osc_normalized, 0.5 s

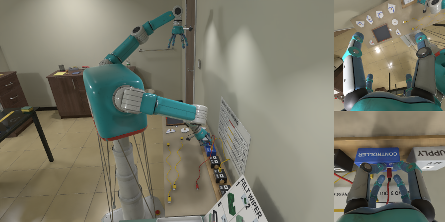R 532 -169 68, 52 -22 -83, 82 39 41, 27, tips 0 -18 121, 19 0 122, 0 23 123, -23 0 123. L 530 217 651, 0 0 -100, 0 -100 0, 126, tips 0 73 123, 73 0 123, 0 -73 123, -73 0 123. Base. Camera -162 -1034 868, 38 81 -45, 90 -44 -4

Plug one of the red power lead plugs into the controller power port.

[-0.224, 0.075, 0.165, -0.018, 0.049, 0.028, 0.62, 0.000, 0.034, -0.011, -0.032, 0.000, -0.012, 0.000, -0.030, -0.010, 0.030, 0.000, -0.010, 0.000, 0.000, 0.002, 0.000, 0.000, 0.000, -1.00, 0.000, 0.000, 0.000, 0.000, 0.000, 0.000, 0.000, 0.000, 0.000, 0.000, 0.000, 0.000, 0.000, 0.000, 0.000]
